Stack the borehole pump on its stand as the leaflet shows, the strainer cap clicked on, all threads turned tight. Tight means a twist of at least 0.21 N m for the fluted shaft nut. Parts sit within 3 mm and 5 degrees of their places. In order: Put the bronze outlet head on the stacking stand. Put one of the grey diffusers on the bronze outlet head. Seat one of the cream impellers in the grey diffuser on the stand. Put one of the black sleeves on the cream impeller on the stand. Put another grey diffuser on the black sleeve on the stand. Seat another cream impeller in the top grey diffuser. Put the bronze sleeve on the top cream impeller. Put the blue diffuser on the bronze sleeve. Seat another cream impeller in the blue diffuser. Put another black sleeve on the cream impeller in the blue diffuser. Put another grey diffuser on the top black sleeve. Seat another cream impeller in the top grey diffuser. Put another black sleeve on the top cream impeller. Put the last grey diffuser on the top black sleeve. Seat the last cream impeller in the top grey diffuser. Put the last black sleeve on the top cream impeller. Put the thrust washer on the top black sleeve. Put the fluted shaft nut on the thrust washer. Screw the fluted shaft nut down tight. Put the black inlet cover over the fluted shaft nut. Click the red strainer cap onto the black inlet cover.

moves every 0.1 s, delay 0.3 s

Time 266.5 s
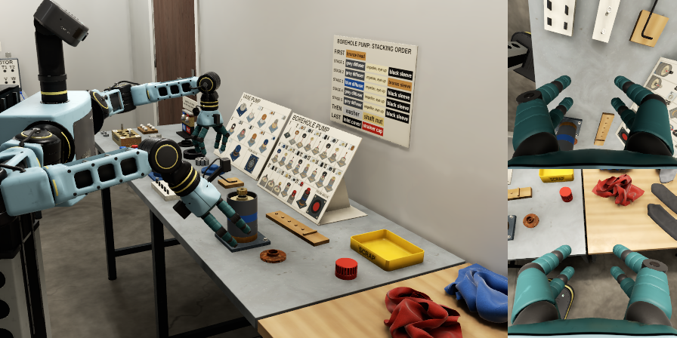C517 R487614524559577525539500408056t519464631i519536631m481536631r481464631e388580475 L460627722500600500577500564059t519538631i519463631m481462631r481538631e384586730

B498510503
B499505502
B499509502
B498519503
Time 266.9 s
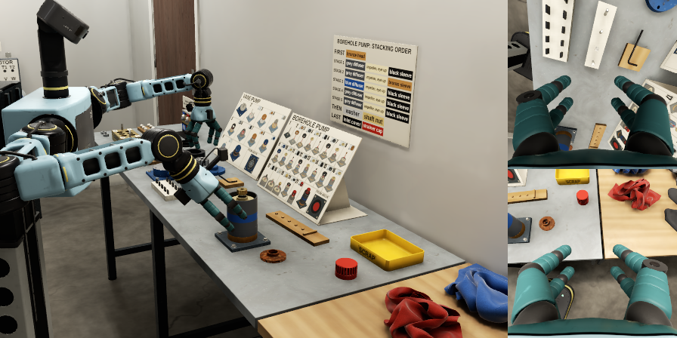C517 R485614538559577526541500409056t519464631i519536631m481536631r481464631e387580485 L455627735500600500576500565059t519538631i519463631m481462631r481538631e380586739

B498530506
B497539509
B496547510
B496553511
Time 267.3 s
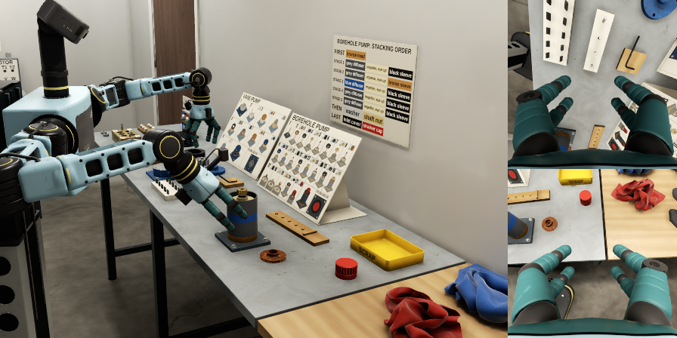C517 R485614545558577528542501409056t519464631i519536631m481536631r481464631e388580492 L452626742500600501575500566059t519538631i519463631m481462631r481538631e377586747

B495557512
B495560513
B494563513
B494563514
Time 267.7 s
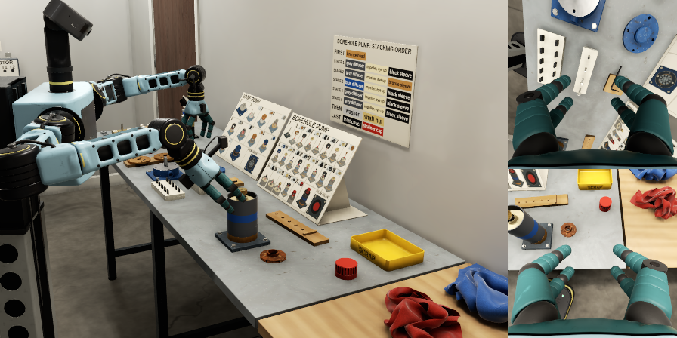C517 R484614569557577529545500411056t519464631i519536631m481536631r481464631e388580516 L445626765500600500573500568059t519538631i519463631m481462631r481538631e368586770

B495562514
B495559513
B495555511
B496549510
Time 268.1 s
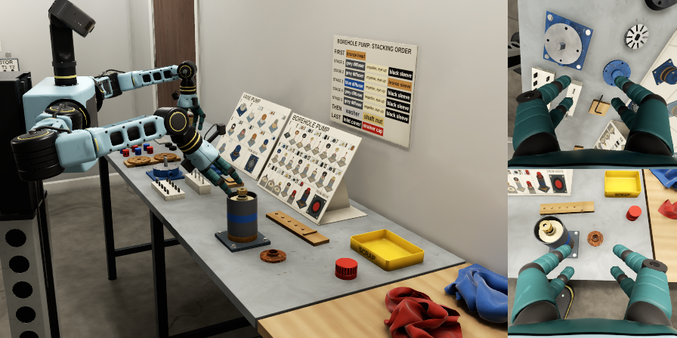C517 R481614602556577531548500412056t519464631i519536631m481536631r481464631e387580545 L434626796500600500570500571059t519538631i519463631m481462631r481538631e357586798

B497541509
B497533508
B498525506
B499515503
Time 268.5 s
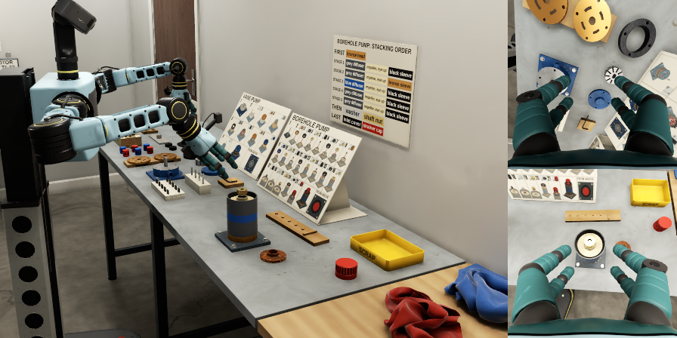C517 R477614630555577533551500414056t519464631i519536631m481536631r481464631e385580567 L423627822500600500568500574059t519538631i519463631m481462631r481538631e347586819

hold
hold
hold
hold
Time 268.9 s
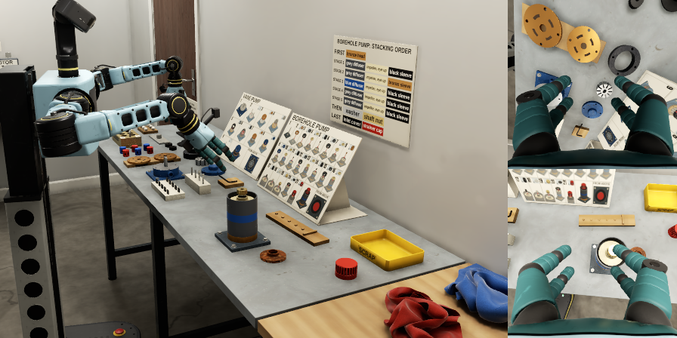C517 R475614641555577533552500415056t519464631i519536631m481536631r481464631e385580575 L419627832500600500567500575059t519538631i519463631m481462631r481538631e344586826

hold
hold
hold
hold
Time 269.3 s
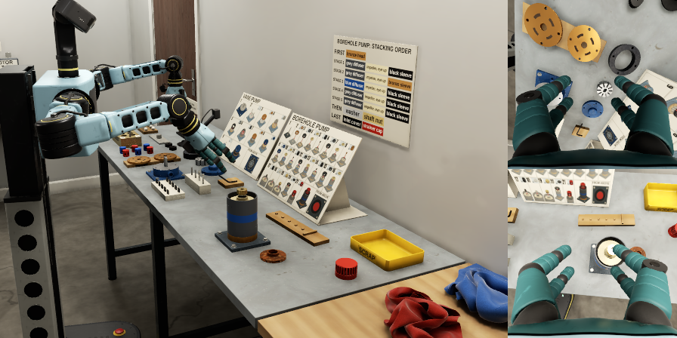C517 R475614639555577534552500415056t519464631i519536631m481536631r481464631e385580574 L419626831500600500567500575059t519538631i519463631m481462631r481538631e344586826

L499500500
L499502507501504501500
L499506515503508503500
L500510525505513505500
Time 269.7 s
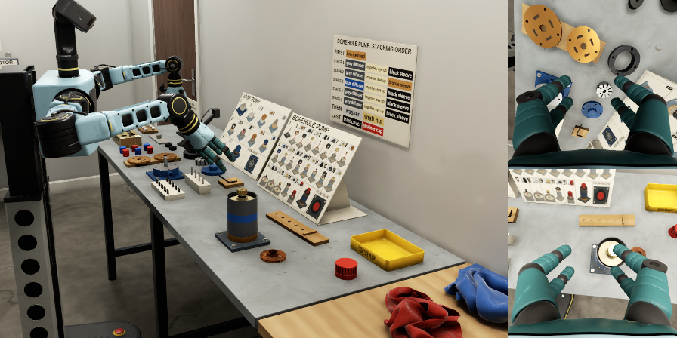C517 R475614640555577534552500415056t519464631i519536631m481536631r481464631e385580574 L419626831500600500567500575059t519538631i519463631m481462631r481538631e344586826

L501514532507517506500
L502516537508520506500
L502517540510521506500
L501517541511521506500
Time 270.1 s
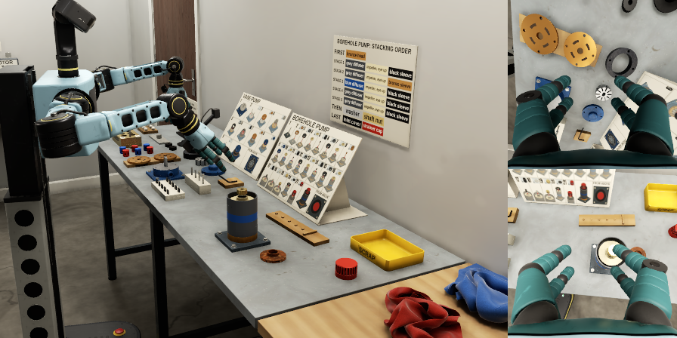C517 R475614640555577534552500415056t519464631i519536631m481536631r481464631e385580574 L419629838496600504575500566059t519538631i519463631m481462631r481538631e347589826

L500517541511522506500
L500517540511522505500
L501517540512522505500
L501517540512522504500
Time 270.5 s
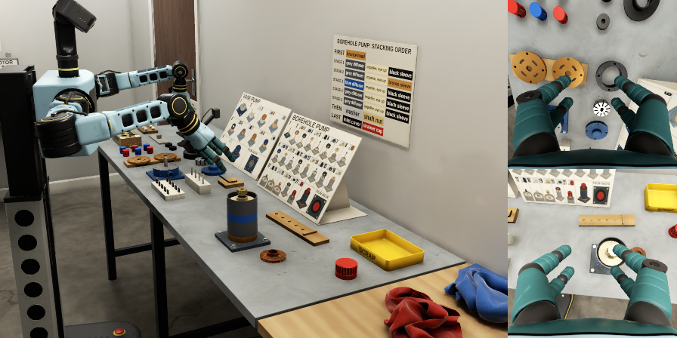C517 R475614640555577534552500415056t519464631i519536631m481536631r481464631e385580574 L420635851492598515588500548059t519538631i519463631m481462631r481538631e351592825

L501517540512522503500
L500517540513522502500
L500517540513522501500
L500517540513523501500
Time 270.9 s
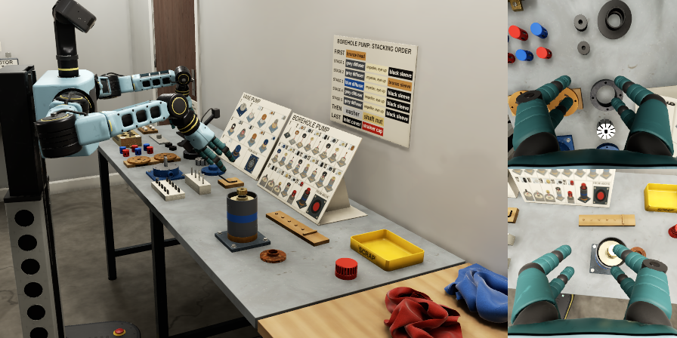C517 R475614640555577534552500415056t519464631i519536631m481536631r481464631e385580574 L421640862492596527596501528059t519538631i519463631m481462631r481538631e352594825

L500517539513523500500
L500518539513523499500
L499518539512522499500
L499517539512522498500
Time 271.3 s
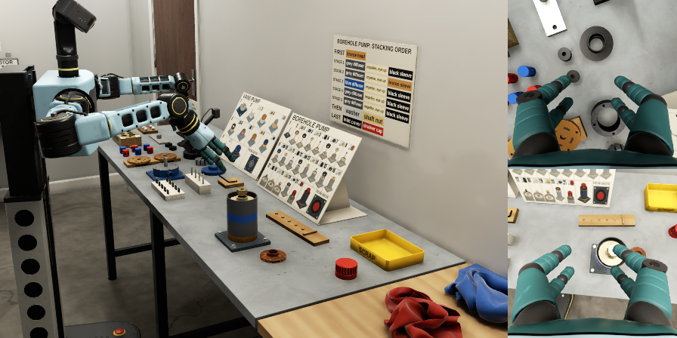C517 R475614640555577534552500415056t519464631i519536631m481536631r481464631e385580574 L421646876498592540600500505059t519538631i519463631m481462631r481538631e351594825

L499517539512522497500
L498517538512522496500
L498516537512521496500
L498514532510519496500
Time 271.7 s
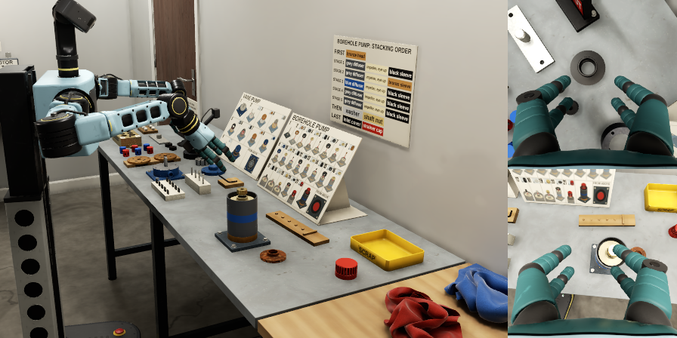C517 R475614640555577534552500415056t519464631i519536631m481536631r481464631e385580574 L422651888510586550598500481059t519538631i519463631m481462631r481538631e349594825

L498511527509516496500
L498507517
hold
hold
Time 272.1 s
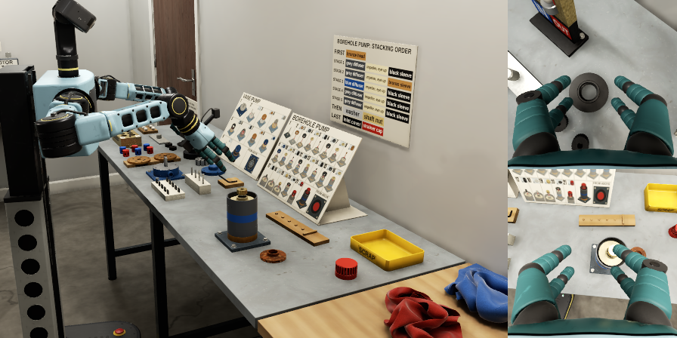C517 R475614640555577534552500415056t519464631i519536631m481536631r481464631e385580574 L422657900524579556591500459059t519538631i519463631m481462631r481538631e348596825

hold
hold
hold
L500504498500504500500
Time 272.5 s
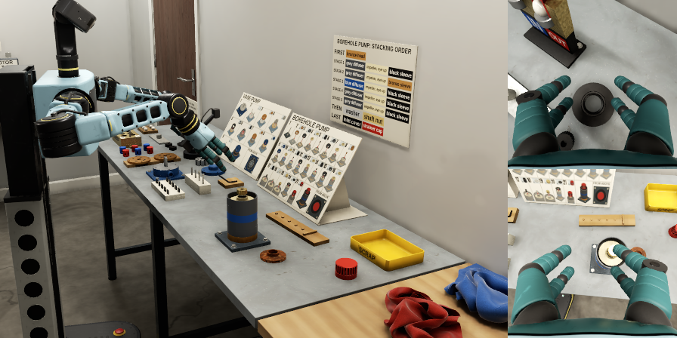C517 R475614640555577534552500415056t519464631i519536631m481536631r481464631e385580574 L421658903530577557589500454059t519538631i519463631m481462631r481538631e348596825

L500508497500507500500
L500513496500508500500
L500514497500507500500
L500515498
L500513499
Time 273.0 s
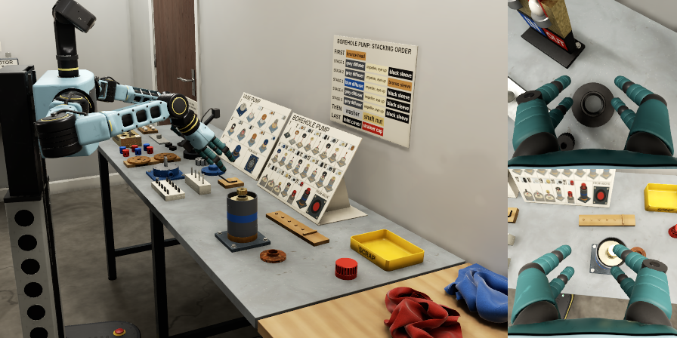C517 R475614640555577534552500415056t519464631i519536631m481536631r481464631e385580574 L422660903533577555586500449059t519538631i519463631m481462631r481538631e348597824

hold
hold
hold
hold
